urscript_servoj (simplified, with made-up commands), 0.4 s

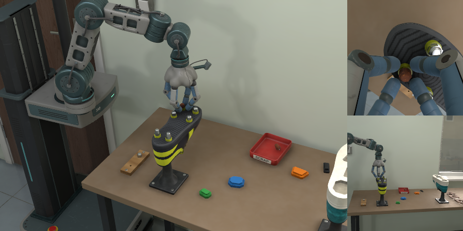R joints 46 -61 15 99 1 67 108, 541 -26 219, 0 -1 -100, -7 -100 1, 26, tips 0 -23 157, 23 0 157, 0 22 157, -23 0 157. Torso joints 564. Base. Camera 1162 -1353 1157, -37 74 -56, 91 41 -5
servoj([0.8018, -1.0574, 0.2532, 1.7234, 0.0107, 1.1683, 1.8852])
rq_move(213)
set_thumb([0.000, -0.023, 0.157])
set_index([0.023, 0.000, 0.157])
set_middle([0.000, 0.022, 0.157])
set_ring([-0.023, 0.000, 0.157])
set_torso([0.564])
set_base([0.000, 0.000, 0.0000])

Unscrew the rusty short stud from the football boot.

servoj([0.7757, -1.0190, 0.2394, 1.7379, 0.0003, 1.1697, 2.6424])
rq_move(231)
set_thumb([0.000, -0.016, 0.157])
set_index([0.015, 0.000, 0.157])
set_middle([0.000, 0.016, 0.157])
set_ring([-0.017, 0.000, 0.157])
set_torso([0.563])
set_base([0.000, 0.000, 0.0002])
